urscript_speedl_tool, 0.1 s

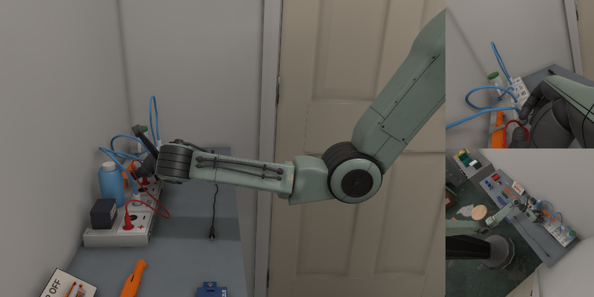R -213 403 852, -73 56 40, 48 0 88, 7, tips 22 38 129, 24 75 130, 8 53 89, -14 48 80. Base. Camera 467, 0 37 93, 100 0 0

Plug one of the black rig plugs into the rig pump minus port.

speedl(in_tool([-0.012, -0.003, -0.059, 0.00, 0.00, 0.00]), a=5)
rq_move(236)
set_thumb([-0.008, -0.013, 0.002])
set_index([-0.002, 0.013, 0.001])
set_middle([0.000, 0.000, 0.000])
set_ring([0.000, 0.000, 0.000])
set_base([0.000, 0.000, 0.00])
